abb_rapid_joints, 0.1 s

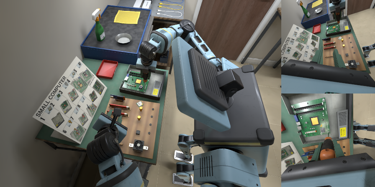R joints 146 51 -102 112 -73 92 149, 466 -243 169, 3 0 -100, -100 -1 -3, 33. L joints -39 129 93 96 -45 62 -69, 528 134 326, 16 -80 -59, -87 17 -47, 35. Torso joints 381. Base. Camera 365 416 911, 11 -57 -81, -98 -20 0
T_ROB_R: MoveAbsJ [146.0,50.8,-101.8,111.5,-72.6,91.9,149.0], vmax, fine, tool0;
T_ROB_R: g_MoveTo 33.0;
T_ROB_L: MoveAbsJ [-38.8,128.5,93.2,96.3,-45.2,61.9,-68.6], vmax, fine, tool0;
T_ROB_L: g_MoveTo 34.7;
Set_torso [381.0];
Set_base [0.0,0.0,0.0];

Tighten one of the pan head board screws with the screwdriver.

T_ROB_R: MoveAbsJ [145.7,50.9,-102.0,111.7,-73.1,91.6,149.2], vmax, fine, tool0;
T_ROB_R: g_MoveTo 0.0;
T_ROB_L: MoveAbsJ [-38.8,128.7,93.2,96.2,-45.2,61.9,-68.7], vmax, fine, tool0;
Set_base [0.0,-0.2,0.0];
